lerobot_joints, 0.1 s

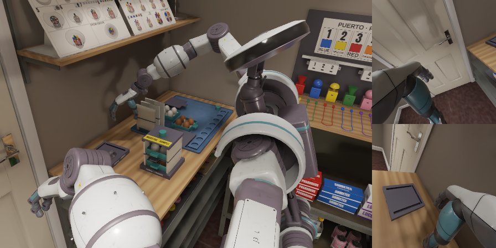R joints -36 127 34 95 106 -22 3, 784 -363 161, -1 0 -100, 89 45 -1, 95, tips 22 0 153, 30 116 154, 6 116 154. L joints 84 94 -54 133 70 -65 45, 547 417 304, 1 0 -100, -100 -1 -1, 119, tips 22 14 152, 30 -130 154, 6 -130 154. Torso joints 472. Base. Camera 99 837 931, 23 -83 -51, -95 -29 5
{"right_j1.pos": -35.7, "right_j2.pos": 126.6, "right_j3.pos": 33.7, "right_j4.pos": 95.2, "right_j5.pos": 105.7, "right_j6.pos": -22.4, "right_j7.pos": 2.7, "right_grip.pos": 80, "right_thumb_x.pos": 21.6, "right_thumb_y.pos": 0.4, "right_thumb_z.pos": 153.2, "right_index_x.pos": 29.9, "right_index_y.pos": 116.0, "right_index_z.pos": 154.5, "right_middle_x.pos": 5.9, "right_middle_y.pos": 115.8, "right_middle_z.pos": 154.1, "left_j1.pos": 83.6, "left_j2.pos": 94.3, "left_j3.pos": -53.6, "left_j4.pos": 133.2, "left_j5.pos": 70.0, "left_j6.pos": -65.0, "left_j7.pos": 45.1, "left_grip.pos": 100, "left_thumb_x.pos": 21.5, "left_thumb_y.pos": 13.6, "left_thumb_z.pos": 151.9, "left_index_x.pos": 29.9, "left_index_y.pos": -129.6, "left_index_z.pos": 153.6, "left_middle_x.pos": 5.8, "left_middle_y.pos": -130.2, "left_middle_z.pos": 154.5, "t1.pos": 472.0, "forward.pos": 0.0, "left.pos": 0.0, "turn_left.pos": 0.0}

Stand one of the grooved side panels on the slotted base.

{"right_j1.pos": -40.1, "right_j2.pos": 132.7, "right_j3.pos": 33.1, "right_j4.pos": 92.1, "right_j5.pos": 103.6, "right_j6.pos": -17.2, "right_j7.pos": 8.3, "right_grip.pos": 80, "right_thumb_x.pos": 21.6, "right_thumb_y.pos": 0.2, "right_thumb_z.pos": 153.2, "right_index_x.pos": 30.1, "right_index_y.pos": 116.3, "right_index_z.pos": 154.5, "right_middle_x.pos": 5.8, "right_middle_y.pos": 116.5, "right_middle_z.pos": 154.1, "left_j1.pos": 83.6, "left_j2.pos": 94.4, "left_j3.pos": -53.7, "left_j4.pos": 133.1, "left_j5.pos": 70.1, "left_j6.pos": -64.8, "left_j7.pos": 45.1, "left_grip.pos": 100, "left_thumb_x.pos": 21.5, "left_thumb_y.pos": 13.6, "left_thumb_z.pos": 151.9, "left_index_x.pos": 29.9, "left_index_y.pos": -129.6, "left_index_z.pos": 153.6, "left_middle_x.pos": 5.8, "left_middle_y.pos": -130.2, "left_middle_z.pos": 154.5, "t1.pos": 472.0, "forward.pos": -0.1, "left.pos": 0.1, "turn_left.pos": 0.0}
